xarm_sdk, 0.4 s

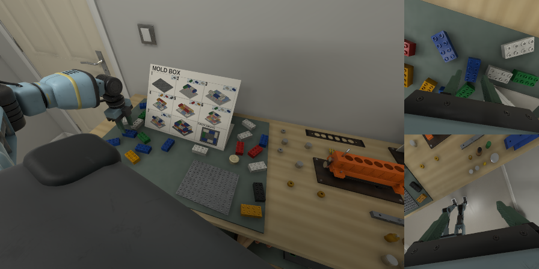R 368 -331 332, 0 0 -100, 0 -100 0, 110. L 399 636 64, -1 0 -100, 96 29 -1, 45. Base. Head 33 45. Camera 128 44 565, 59 38 -71, 54 -84 0
right.set_servo_cartesian([367.8, -330.6, 331.7, -179.9, -0.2, 0.0])
right.set_gripper_position(850)
left.set_servo_cartesian([399.0, 635.8, 64.4, -179.5, -0.2, 106.6])
left.set_gripper_position(348)
base.move(0.0, 0.0, 0.0)
head.move(33.0, 45.1)

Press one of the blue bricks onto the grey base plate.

right.set_servo_cartesian([368.0, -330.3, 331.8, -179.9, -0.2, 0.0])
left.set_servo_cartesian([400.4, 636.8, 31.1, -179.8, -0.1, 109.0])
base.move(-0.1, -0.1, 0.0)
